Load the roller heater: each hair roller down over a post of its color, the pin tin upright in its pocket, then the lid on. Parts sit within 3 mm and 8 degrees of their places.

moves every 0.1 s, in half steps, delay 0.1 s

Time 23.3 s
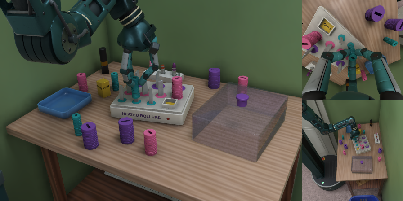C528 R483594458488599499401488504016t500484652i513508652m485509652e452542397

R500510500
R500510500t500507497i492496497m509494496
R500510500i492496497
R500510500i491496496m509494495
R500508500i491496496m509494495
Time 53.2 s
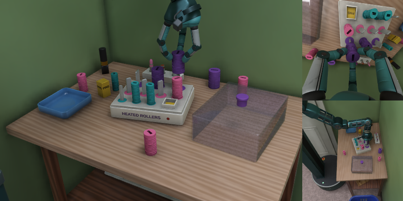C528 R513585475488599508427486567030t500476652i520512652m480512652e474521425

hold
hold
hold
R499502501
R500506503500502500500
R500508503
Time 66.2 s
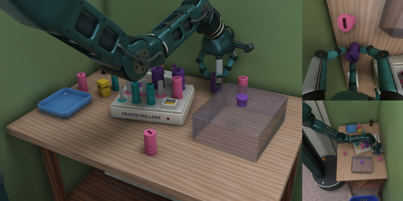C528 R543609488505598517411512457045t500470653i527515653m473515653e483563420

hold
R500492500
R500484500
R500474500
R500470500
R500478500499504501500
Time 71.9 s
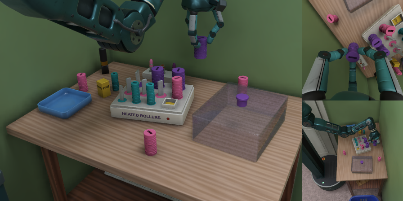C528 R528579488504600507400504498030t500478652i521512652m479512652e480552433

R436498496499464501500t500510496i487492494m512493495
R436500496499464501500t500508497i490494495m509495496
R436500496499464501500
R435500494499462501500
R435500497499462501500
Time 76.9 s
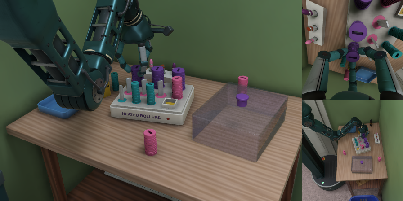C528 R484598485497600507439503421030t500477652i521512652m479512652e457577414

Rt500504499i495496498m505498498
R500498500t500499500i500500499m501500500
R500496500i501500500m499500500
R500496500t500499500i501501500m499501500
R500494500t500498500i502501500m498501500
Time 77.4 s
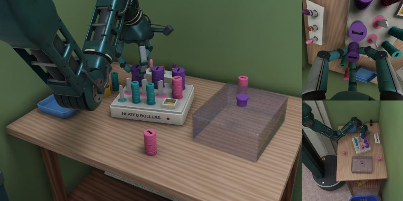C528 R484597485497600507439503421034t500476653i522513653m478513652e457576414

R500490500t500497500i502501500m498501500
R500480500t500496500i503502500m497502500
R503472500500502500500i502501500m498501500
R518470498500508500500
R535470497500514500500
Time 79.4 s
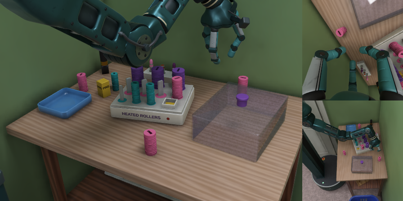C528 R545588481509599511400509500041t500471653i525515653m475515652e484557426

R571526494504530498500
R555540496504524498500
R537548498503516497500
R517540499501508499500
R506528500
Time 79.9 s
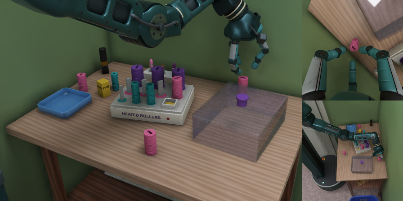C528 R560598480512599512403510522042t500471653i525515653m475515652e492547428

hold
R499504499
hold
hold
R499512501t500502500i498499500m502499500
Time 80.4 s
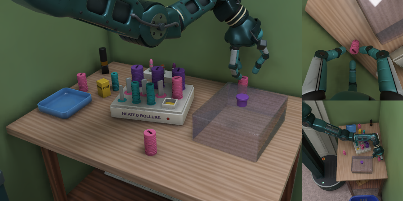C528 R561601480513598512403510522042t500471653i525515653m475515652e492547428

R499526501t500504499i496497499m504498499
R499530501t500502500i498499500m502499500
R500528500
R500522500t500499500
R500512500
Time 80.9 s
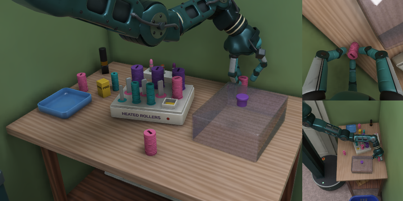C528 R560607480512599512403510522036t500474653i523513653m477513652e492547428

R500506500
R500502500
hold
hold
Rt500503500i497498500m502499500
Rt500505500i495497500m504498500
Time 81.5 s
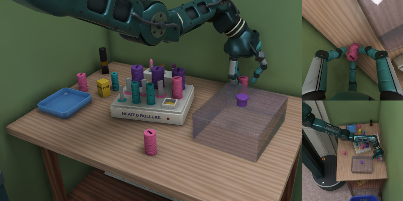C528 R560609480513599512403510522037t500473652i523513653m477513652e492546428

Rt500505500m504498500
Rt500505500i495497500m504498500
Rt500505500i495497500m504498500
Rt500499500i499500500m502499500
Rt500504498i494497497m505497497
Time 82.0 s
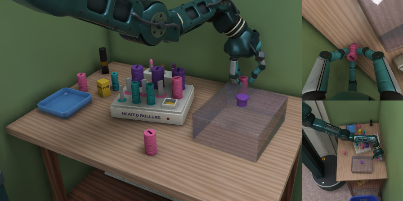C528 R561608480513598512403510522025t500479653i518510653m481511653e492546428

Rt500508496i489494494m510494495
Rt500512495i486492492m514492493
hold
Rt500510496
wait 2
R500486500
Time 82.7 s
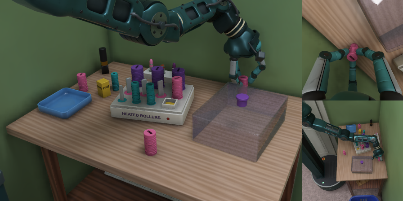C528 R560609480513599512403510522023t500480652i517510652m482510652e492547428

R500468500
R500444500
R499420499
R493408499500498500500
R483410498500492500500
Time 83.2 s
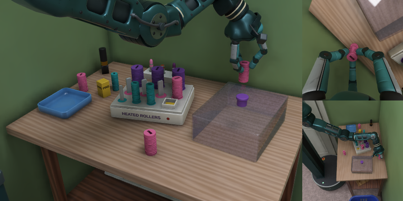C528 R560594480513598512403510522023t500480652i517510652m482510652e492547428

R461428492497482500500
R443450486496474502500
R433472485496468502500
R431484483497466503500
R431494483497466503500
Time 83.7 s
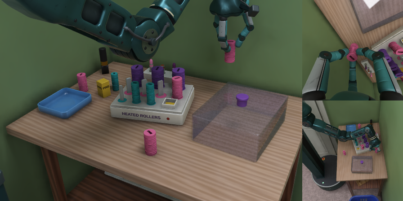C528 R547579477510599512401510500023t500480652i517510652m482510652e487554426

R431500483499466501500
R430502485499466501500
R430500485499466501500
R433500485499468501500
R431502483497468503500
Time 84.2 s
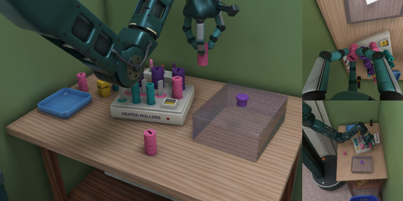C528 R528579472505599514406510469023t500480652i517510652m482510652e479566420

R431502483499466501500
R433502485500466503500
R433504485500468503500
R434508486500470503500
R444516487501474501500
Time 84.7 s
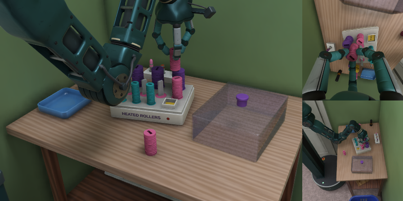C528 R509579468500599514420509441023t500480652i517510652m482510652e471573414

R456520489501478501500
R473520494500486500500
R489518498499494501500
R496512499
hold
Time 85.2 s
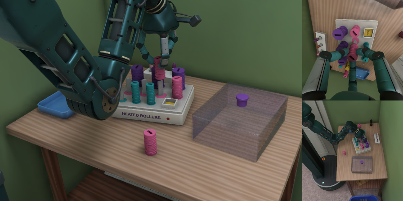C528 R500584465498599514429508430023t500480652i517510652m482510652e466578408

hold
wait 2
Re497496494
hold
R500502500e491488486
Re488484481
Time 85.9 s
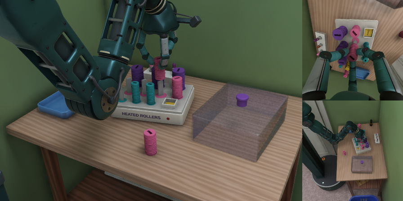C528 R500584466497599514429508430023t500480652i517510652m482510652e465577407

Re486480479
Re486478479
Re486474477
Re486472477
Re486470477
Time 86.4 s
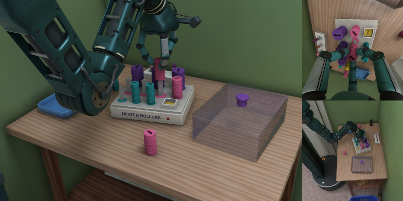C528 R500585466497599514429508430023t500480652i517510652m482510652e462571402

R500500500501500499500e486468479
Re486470479
Re489470482
Re491472486
Re494474489
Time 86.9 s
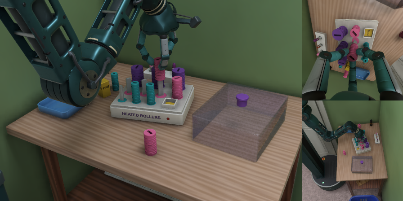C528 R500585465498599514429508430023t500480652i517510652m482510652e458562397

R500498500e495478490
Re495482493
hold
hold
hold
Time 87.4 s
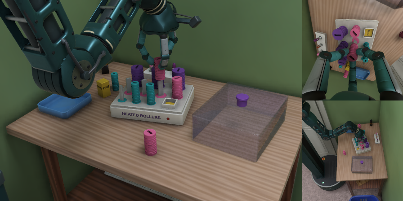C528 R500585466498599514429509430023t500480652i517510652m482510652e457557394

hold
hold
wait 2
R501500499501498501500
R501504499500496503500
R500508500499496501500
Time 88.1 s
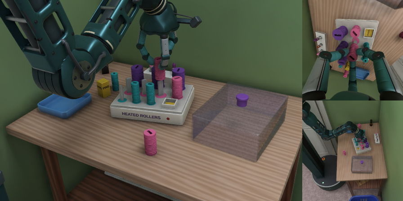C528 R500585465497599515430509429023t500480652i517510652m482510652e457557394

R500508500
R500510500
R500510500
R500510500
R500510500
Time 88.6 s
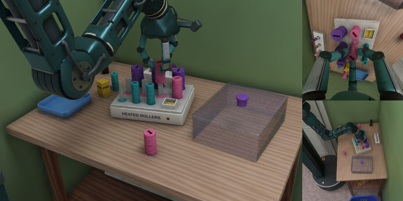C528 R500587466497599514431508428023t500480652i517510652m482510652e457557394

R500510500
R499510499
R499510499
R500510500i488491493m512492493
R501510501
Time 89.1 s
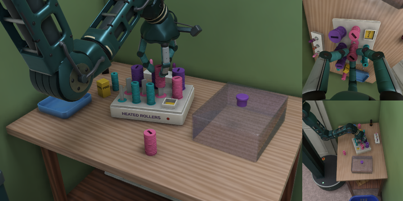C528 R500590465497599514431508428023t500480652i517510652m482510652e456558393

R500510500i488491494m512492494
R500508500i488491493m512492494
R500508500i488491493m512492494
R500510500i487491493m512492494
R500510500i488491493m512492494
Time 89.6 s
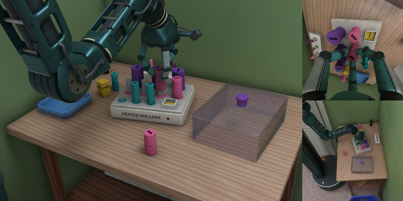C528 R500593465497599514431508428023t500480652i517510652m482510652e456558392

R500510500i488491493m512492494
R500510500i488491493m512492494
R500510500i488491493m512492494
R499510499i488491493m512492494
R499510499i488491493m512492494
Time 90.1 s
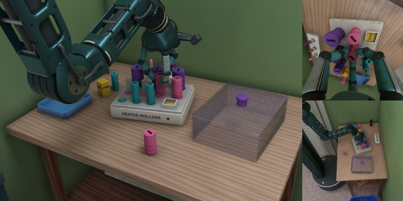C528 R500596466497599514431508428023t500480652i517510652m482510652e456558392

R500510500i488491493m512492494
R500508500i488491493m512492494
Ri488491493m512492494
Ri488491493m512492494
Ri488491493m512492494
Ri488491493m512492494
Rt500505498i494495497m506496497
R500498500t500499500i499500500m501500500
Ri501500500m499500500
R501496501t500499500i501501500m499501500
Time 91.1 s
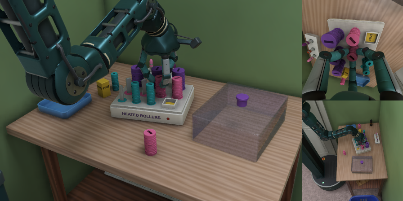C528 R500598465497599514431508428024t500479652i517510653m482511652e455558391

R500494500t500498500i502501500m498501500
R500492500t500497500m498501500
R500486500t500497500i503502500m497502500
R500474500t500497500i504502500m498501500
R494466503500498500500
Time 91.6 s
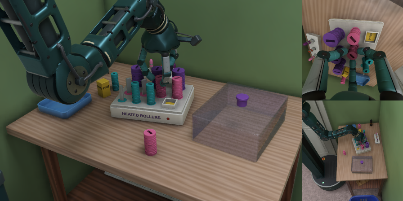C528 R500596466497599514431508428031t500476652i520511653m479512652e455558392

R485464508500496500500m499501500
R464468521499490499500t500499500
R438478535496484499500
R420488546494480497500
R413496551496478496500
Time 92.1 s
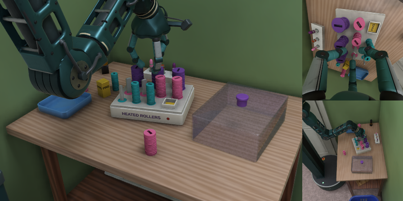C528 R492587470497599513436508423036t500473652i523513653m477513652e455557395

R410500551494478497500
R413500551494478497500
R413500551494476497500
R413500551496476499500
R410500551496478499500
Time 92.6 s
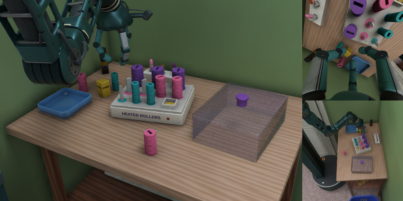C528 R468587483498600506454505411037t500473652i523513653m477513652e449555404

R410502551496478499500
R414512549496478499500
R419526548496480499500
R435540538497484500500
R459552525497488500500
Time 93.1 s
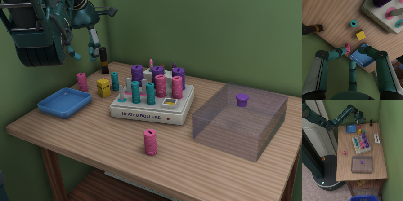C528 R444590497500600501474501404037t500473652i523513653m477513652e442550415

R479550511
R493536502
R500520500
R501508499
hold
